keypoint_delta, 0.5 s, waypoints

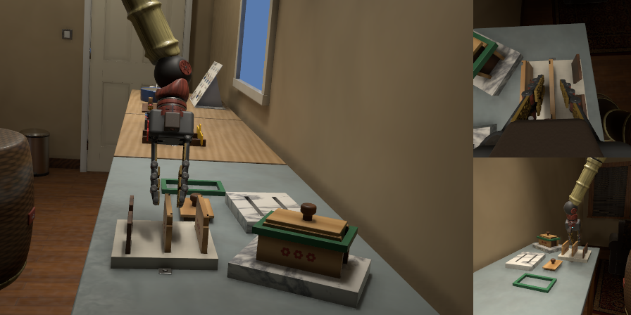R -110 324 1092, 8 84 -53, -99 0 -15, 36. Camera 439, 2 21 98, 100 -8 0

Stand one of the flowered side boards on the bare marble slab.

R500536500488499499514500503
